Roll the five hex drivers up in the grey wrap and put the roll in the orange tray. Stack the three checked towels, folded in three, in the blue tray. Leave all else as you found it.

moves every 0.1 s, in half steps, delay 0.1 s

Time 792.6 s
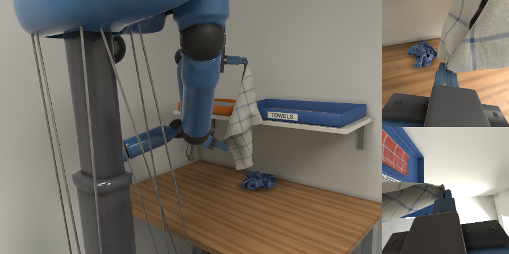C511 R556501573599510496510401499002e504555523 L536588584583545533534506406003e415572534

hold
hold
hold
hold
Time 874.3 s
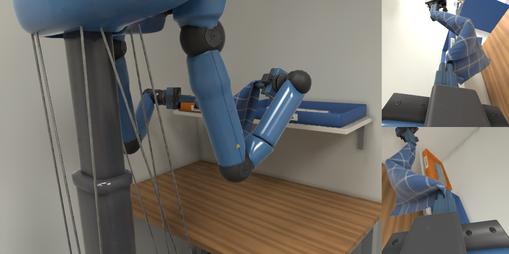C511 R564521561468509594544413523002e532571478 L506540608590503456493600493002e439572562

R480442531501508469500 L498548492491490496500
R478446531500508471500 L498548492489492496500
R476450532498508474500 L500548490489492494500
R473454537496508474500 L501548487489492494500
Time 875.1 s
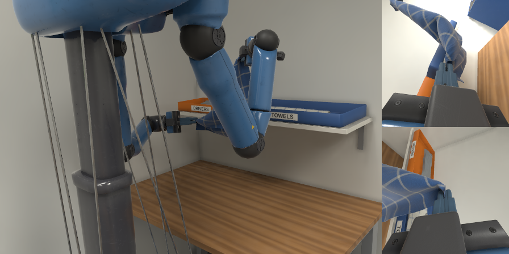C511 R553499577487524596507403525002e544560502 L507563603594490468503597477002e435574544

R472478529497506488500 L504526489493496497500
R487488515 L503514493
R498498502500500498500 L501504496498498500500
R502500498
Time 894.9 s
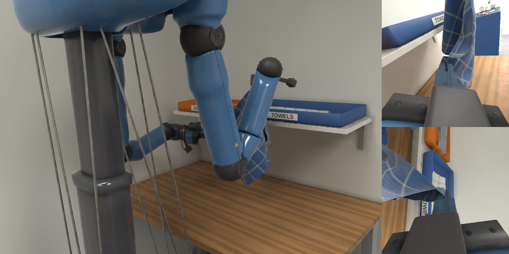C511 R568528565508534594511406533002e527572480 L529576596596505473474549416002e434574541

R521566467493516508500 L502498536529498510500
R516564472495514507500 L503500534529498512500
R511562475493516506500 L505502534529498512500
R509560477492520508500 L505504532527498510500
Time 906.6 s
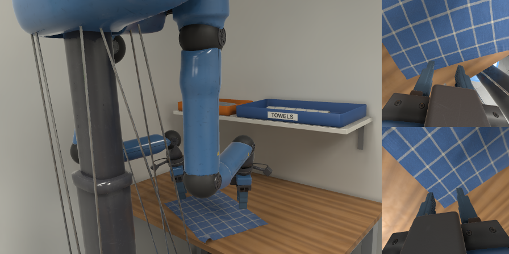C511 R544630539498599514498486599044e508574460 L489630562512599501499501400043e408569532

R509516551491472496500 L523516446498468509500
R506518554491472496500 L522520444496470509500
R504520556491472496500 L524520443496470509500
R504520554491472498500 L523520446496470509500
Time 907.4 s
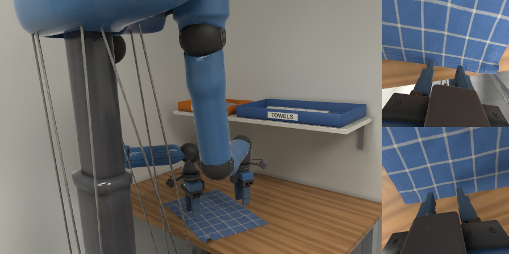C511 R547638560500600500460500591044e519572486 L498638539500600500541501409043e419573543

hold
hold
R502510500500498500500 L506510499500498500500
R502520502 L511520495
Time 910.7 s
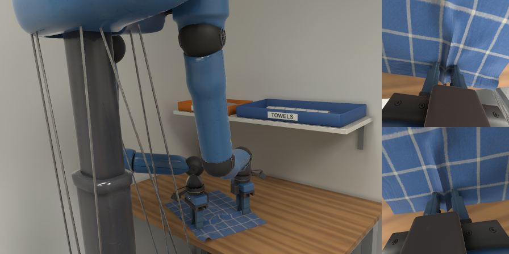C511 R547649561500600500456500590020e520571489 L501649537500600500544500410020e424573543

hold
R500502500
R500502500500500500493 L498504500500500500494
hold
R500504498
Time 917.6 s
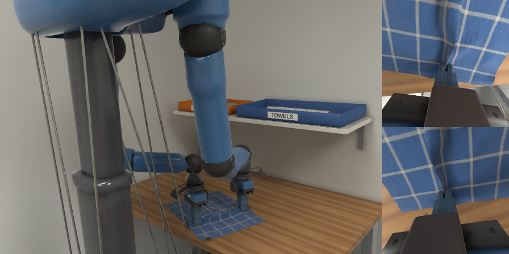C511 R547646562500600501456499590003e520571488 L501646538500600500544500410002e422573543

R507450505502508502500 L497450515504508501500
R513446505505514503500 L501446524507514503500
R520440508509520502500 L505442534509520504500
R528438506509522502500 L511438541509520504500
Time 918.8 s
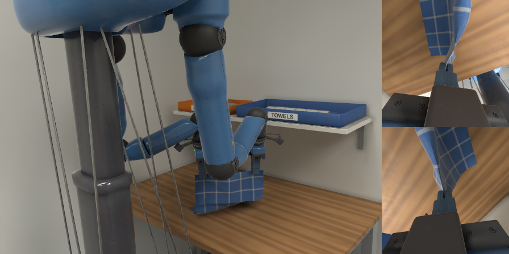C511 R561608562500598520498480598003e522572484 L510608560501598519502519402002e434574542

R529450481512530499500 L533450538512530497500
R529450481510530500500 L535450537512530497500
R529450481510530498500 L535450539514530499500
R529448483512530497500 L537448539514530499500
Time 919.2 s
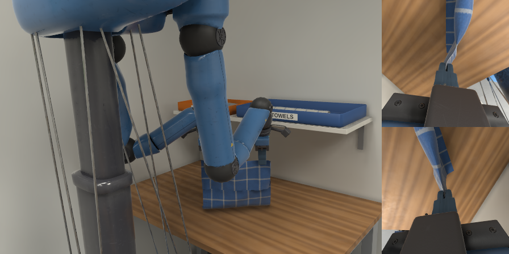C511 R567597557507596528521472594003e522572481 L517597568507596526480527406002e441574543

R525446484512528497500 L537446537512530497500
R526444486513528495500 L539444537513530495500
R526442488513528493500 L545442535515528493500
R526442488512526491500 L548440532514526491500
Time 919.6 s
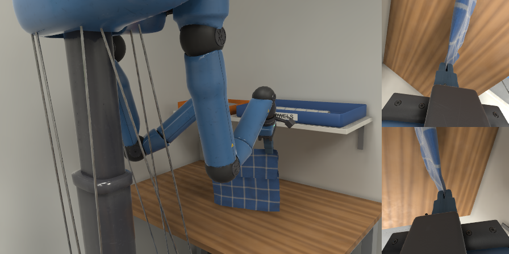C511 R573584554517593534540462583003e522572480 L526585577516593533460537416002e450573545

R526440490512526491500 L552440532514526491500
R526438490512528491500 L555438529514526491500
R525440492512526491500 L555440527512526491500
R521452493511520494500 L546450523511522494500
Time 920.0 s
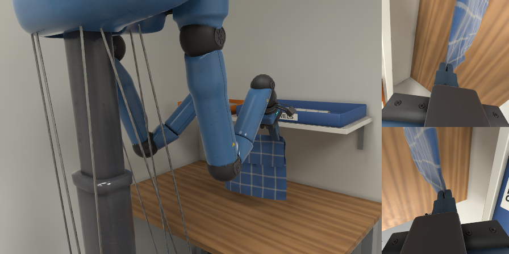C511 R579571551530587538553451569003e524572482 L537571584530588538447548430002e460570548

R513466495507514494500 L532464515509514494500
R506482499503508497500 L516480507505508497500
R502494500 L504494501
hold
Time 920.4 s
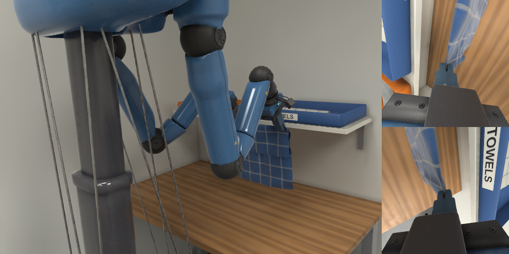C511 R583563550538584539559445560003e525571484 L545563587538584539441554440002e466568550

hold
hold
hold
hold
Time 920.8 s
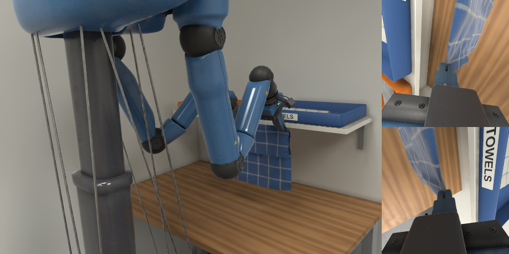C511 R583563550538584539559445560003e526571484 L545563587538584539441554440002e466568550

hold
R498496500 L500496500
R498486500e498488498 L500486500e500486500
R500470500e497470497 L500470500e498470500
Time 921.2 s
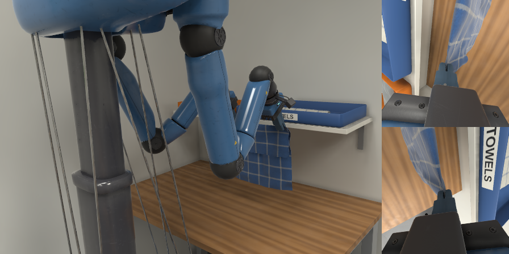C511 R583563550538584539559446560003e526571484 L545563587538584539441554440002e466568550

R500456498e500458500 L498456498e500458500
R500448498e503456503 L498448498e504456501
R500450500e503456503 L500450500e504456501
R500456500e500458500 L500456500e502458502
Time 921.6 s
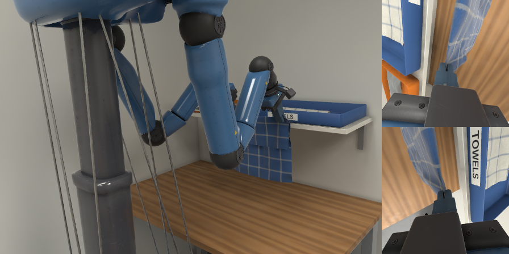C511 R583554550538584539559445560003e526563485 L545554587538584539441555440002e467560550

R500458500e500460498 L500460500e500460500
R500462500e497460497 L500462500e498460500
R500474500e492464490 L500474500e491466498
R498490498
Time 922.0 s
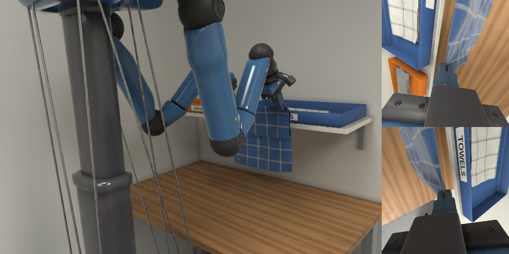C511 R583544550538584539559445560003e526554485 L545544587538584539441554440002e467550550

hold
L500498500
hold
L500498500
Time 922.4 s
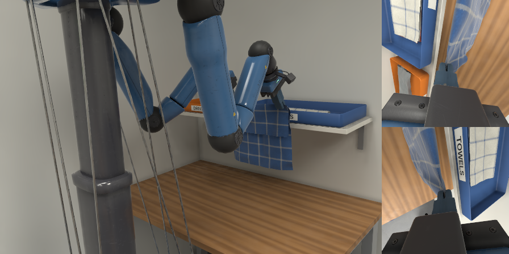C511 R582543550538584539559445560003e525551484 L545543587538584539441554440002e466548550

hold
R500498500
hold
hold
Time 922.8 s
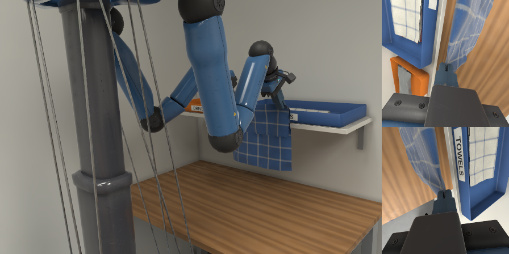C511 R583543550538584539559445560003e525551484 L545543587538584539441554440002e466548550

hold
hold
hold
hold
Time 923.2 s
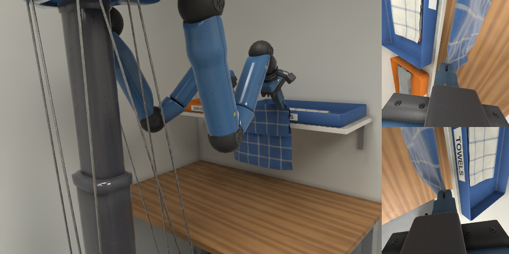C511 R583543550538584539559445560003e525551484 L545543587538584539441554440002e466548550

hold
hold
R506480501505500495500 L507480503503500495500
R515458505508500492500 L515460505508500492500
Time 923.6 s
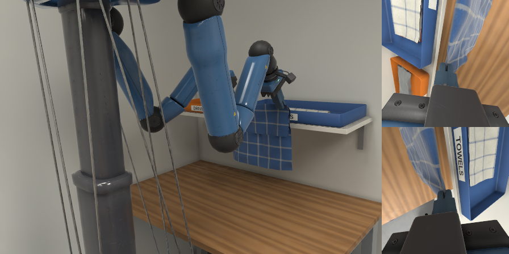C511 R583543550538583539559445559003e525551484 L545543587538584540441555440002e466548550

R524440507512500489500 L524440505512500489500
R528428508515500484500 L528426508515500484500
R529422510517500484500 L529422510517500484500
R527420510517500484500 L526420509519500484500
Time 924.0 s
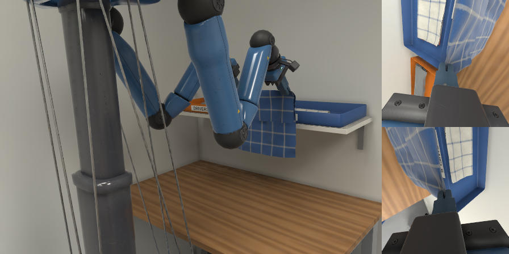C511 R588528552546575547552434553003e530550488 L550529589546575547447566446002e472546550

R524418509517500484500 L524418507519500484500
R522414507517500484500 L524414507517500484500
R520410506517500484500 L522410507517500484500
R520408506517500484500 L520408508517500482500
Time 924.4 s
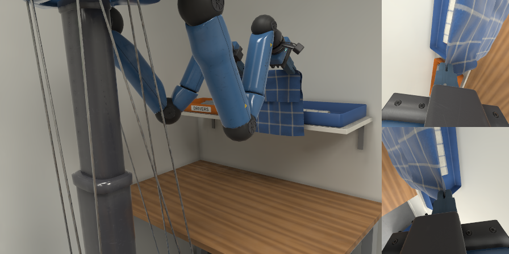C511 R594510554555562556543421544003e537546494 L556510591554562556456578456002e480541550

R521420510517500484500 L519420510517500484500
R519440514515500484500 L519440512515500486500
R523470520507500492500 L523470522
R529498528498500502500 L529498528498500500500
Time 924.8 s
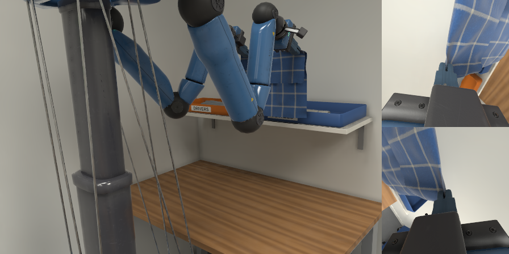C511 R598494556561549563534413535003e544541500 L561494593561549563465587465002e488536550

R535516539493500506500 L537516539493500506500
R543524546492500508500 L543524546492500508500
R543526546492500508500 L543528546492500508500
R542526542492500508500 L540526542492502508500
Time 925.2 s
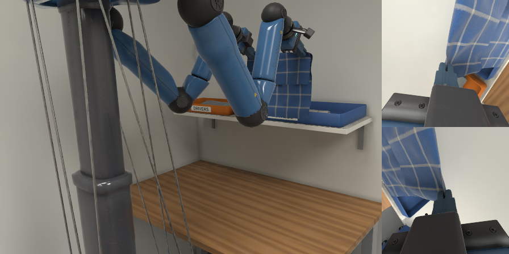C511 R608499566558556559539417540003e549537505 L571499603557556560461583460002e493532557

R537528539493500508500 L537526539491502506500
R535528537495500505500 L535528537493500506500
R532528536493500506500 L532530536495500505500
R532532536493500506500 L534530535495500505500
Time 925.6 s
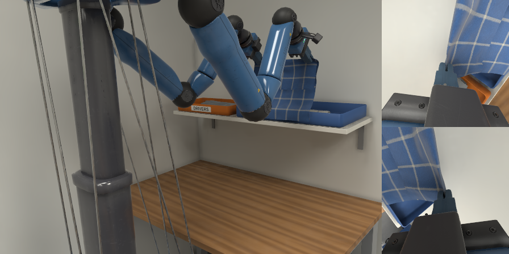C511 R616505574555561557543421544003e551534507 L578505611555562556457579456002e495528561

R534532535495500505500 L534532535493500506500
R534534535495500505500 L532534536495500505500
R532534534497500505500 L532534534497500503500
R530534532497500503500 L532534532497500503500
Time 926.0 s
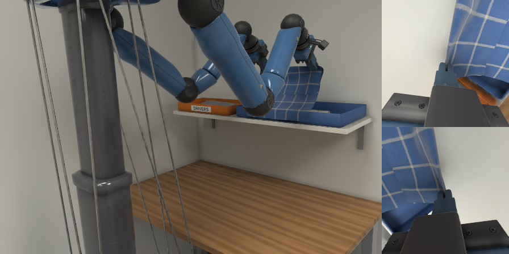C511 R624512582552566554546425547003e554531510 L586512619552566554454575453002e497525565

R532534532497500503500 L530532532497500503500
R530532532497500503500 L529532530497500503500
R529532528497500503500 L529532530495500505500
R527528529497500503500 L529528530
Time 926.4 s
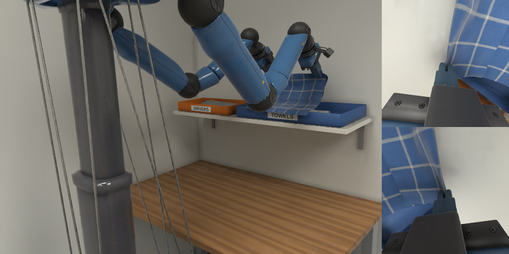C511 R631520589550569552548428550003e556528513 L593520626550569552452572450002e500521569

R527526529497502503500 L527526529497502503500
R527522529497500503500 L524524527497502503500
R524522525497500503500 L524520525497500503500
R524518523497500503500 L524520523497500503500
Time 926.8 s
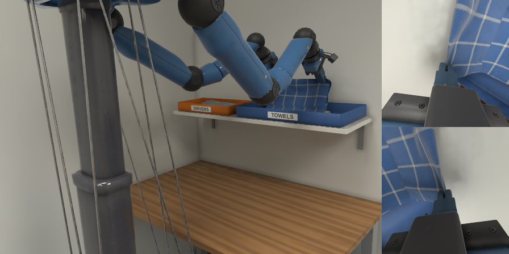C511 R637526596548572550550431552003e559523516 L599526633548572549449569449002e503515573

R518514518497500503500 L518514518497500503500
R513508512498500502500 L511508512
R505502505 L505502505
R500500500
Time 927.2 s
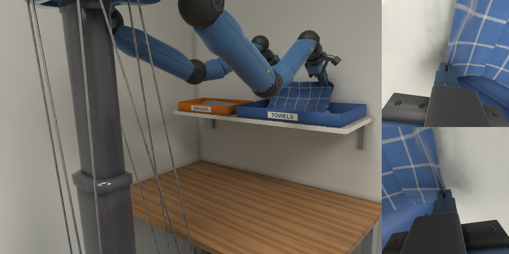C511 R641529600547574548552433553003e562518519 L603529637547574548448567447002e506509576

hold
hold
hold
R506498507 L506500507
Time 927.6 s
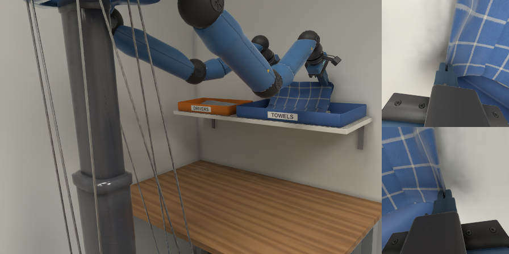C511 R641529600547574548552433553003e562518519 L603529636547574548448567447002e506508576

R513498513 L513500513
R514500515502500498500 L514500515
R510502510 L511502512
R500508500500500500500 L500508500
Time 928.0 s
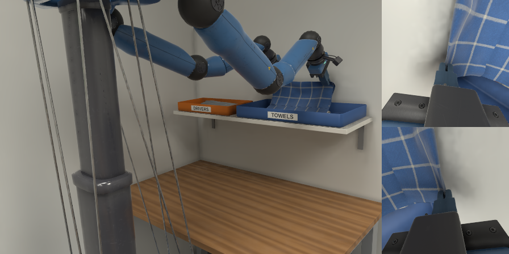C511 R643529602548573549551432552003e563516520 L606530639547574548448567447002e508505577

R487514488498500502500 L487514487498500500500
R474516475 L476516475498500502500
R468514466498500502500 L468512466498500502500
R465514463 L463514461498500502500
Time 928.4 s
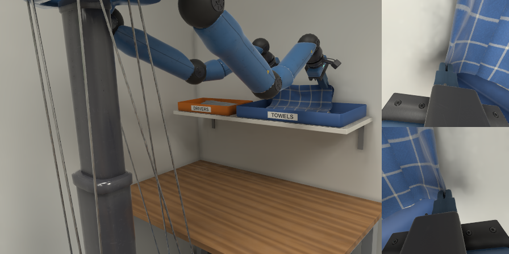C511 R640533599547574548552433553003e562519519 L603533636546575548448566447002e506509576

R465518461497500503500 L463518461497500503500
R466524465495500503500 L468524464497500503500
R468526468497500503500 L470528468497500505500
R469530470497500505500 L471530470495500505500
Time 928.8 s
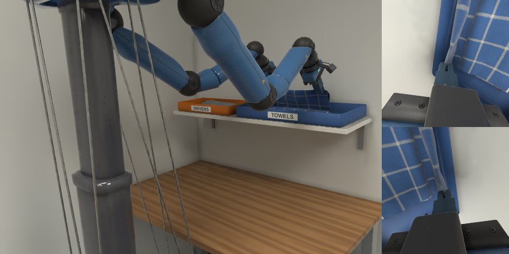C511 R632537591545576546553435555003e557527513 L595537628545577546446564445002e500519571

R471530470495500505500 L471530472495500505500
R473530471495500503500 L471530472495500503500
R473530471497500503500 L471530470495500503500
R471530472497500505500 L473530471497500505500
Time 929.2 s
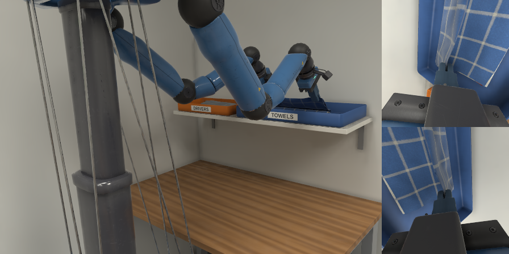C511 R626544584543579544555439556003e552533508 L588544621543580543444561443002e495526568

R474528473495500505500 L474528473497500505500
R481522480 L479522480497500503500
R487516487498500502500 L487516487
R492510493 L494510493498500502500
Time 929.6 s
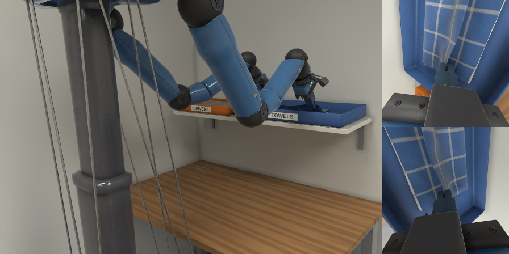C511 R621550579541581542557442558003e548538504 L583550616541582541443558442002e491531565

R498502498498500500500
R500498500 L500498500
hold
hold
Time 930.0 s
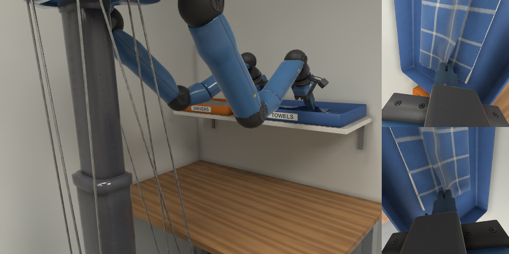C511 R620550579540582541557443558003e547539503 L583550616540582541442557442002e490532564

R497500495 L495500497
R494500491 L492502493
R492500492 L492502490
R492502492 L492502490
R490504492 L492502492
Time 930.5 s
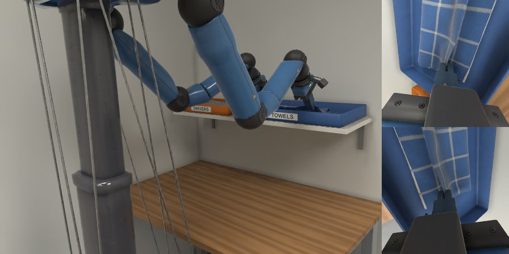C511 R619550577540582541557442558003e546539502 L581551614540582541442557442002e489533563

R492504492 L492502493
R492504493 L492504492
R492504493 L492504492
R492502492 L492504492
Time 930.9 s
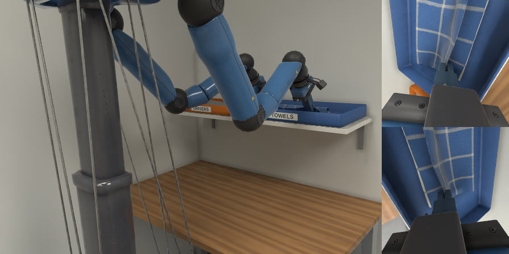C511 R618551576540582541557442558003e545541501 L580551613540582541442557442002e487534562

R492504492 L492504492
R494506493 L494506493
R494506493 L494506493
R494506493 L494506493
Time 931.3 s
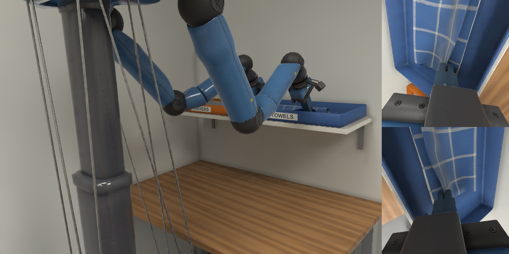C511 R616553574540582541557442558003e543542499 L578553611540582541442557442002e485536561

R495508495 L495508495
R495508497 L495508497
R495506497 L498506498
R498502498
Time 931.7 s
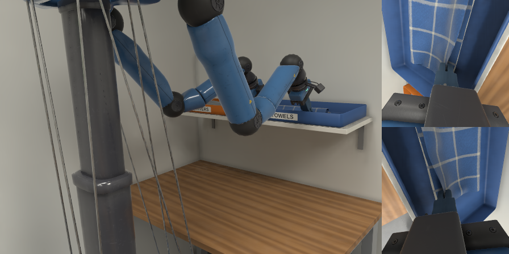C511 R615554573540582541557442558003e542543498 L577554610540582541442557442002e484537560

R500500500
hold
hold
R502498502500500500512 L500498500500500500513
R502496502 L500496502
